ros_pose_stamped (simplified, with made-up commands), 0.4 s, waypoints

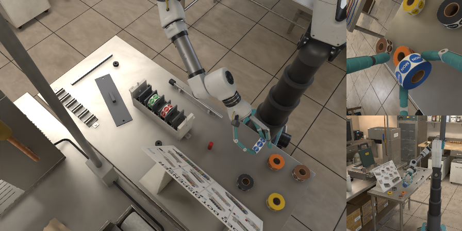R 364 -30 93, 15 75 -64, -12 -63 -76, 59, tips 0 -33 200, 33 19 200, -33 18 200. Base. Camera 855 -137 998, -43 -22 -88, -48 87 1
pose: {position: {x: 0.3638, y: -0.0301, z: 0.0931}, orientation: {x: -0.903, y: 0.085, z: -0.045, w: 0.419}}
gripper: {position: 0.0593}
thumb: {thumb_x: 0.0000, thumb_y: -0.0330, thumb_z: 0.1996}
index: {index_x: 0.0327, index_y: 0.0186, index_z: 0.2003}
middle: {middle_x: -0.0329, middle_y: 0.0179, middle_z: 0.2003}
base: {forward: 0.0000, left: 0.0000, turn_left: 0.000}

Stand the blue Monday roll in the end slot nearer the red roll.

pose: {position: {x: 0.3805, y: -0.1144, z: 0.1618}, orientation: {x: -0.903, y: 0.087, z: -0.041, w: 0.418}}
gripper: {position: 0.0432}
thumb: {thumb_x: 0.0000, thumb_y: -0.0331, thumb_z: 0.1996}
index: {index_x: 0.0182, index_y: 0.0141, index_z: 0.1972}
middle: {middle_x: -0.0173, middle_y: 0.0139, middle_z: 0.1972}
